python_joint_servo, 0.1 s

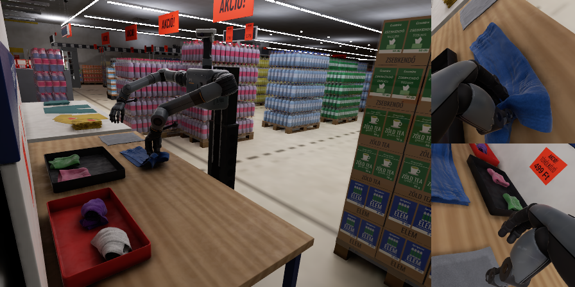R joints -1 95 -16 107 127 -36 -52, 504 -392 151, 12 12 -99, 70 70 17, 55, tips 17 11 124, 27 82 125, 6 82 125, -16 83 121. L joints 68 74 -87 109 108 -44 -50, 503 197 88, -1 14 -99, -5 99 14, 7, tips 17 -37 122, 25 -60 124, 6 -61 124, -13 -56 122. Torso joints 703. Base. Camera 1033 1366 537, -59 -75 -29, -79 61 4
right.servo_j([-0.021, 1.659, -0.271, 1.872, 2.224, -0.622, -0.915])
right.gripper.move(0.055)
right.move_thumb(0.017, 0.011, 0.124)
right.move_index(0.027, 0.082, 0.125)
right.move_middle(0.006, 0.082, 0.125)
right.move_ring(-0.016, 0.083, 0.121)
left.servo_j([1.193, 1.283, -1.526, 1.909, 1.892, -0.776, -0.871])
left.gripper.move(0.007)
left.move_thumb(0.017, -0.037, 0.122)
left.move_index(0.025, -0.060, 0.124)
left.move_middle(0.006, -0.061, 0.124)
left.move_ring(-0.013, -0.056, 0.122)
torso.move(0.703)
base.move(0.000, 0.000, 0.000)

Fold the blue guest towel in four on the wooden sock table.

right.servo_j([-0.022, 1.659, -0.269, 1.871, 2.226, -0.622, -0.916])
right.move_ring(-0.016, 0.082, 0.121)
left.servo_j([1.253, 1.263, -1.549, 1.944, 1.827, -0.803, -0.755])
left.gripper.move(0.000)
left.move_thumb(0.018, -0.048, 0.118)
left.move_index(0.024, -0.052, 0.122)
left.move_middle(0.006, -0.056, 0.123)
left.move_ring(-0.014, -0.056, 0.121)
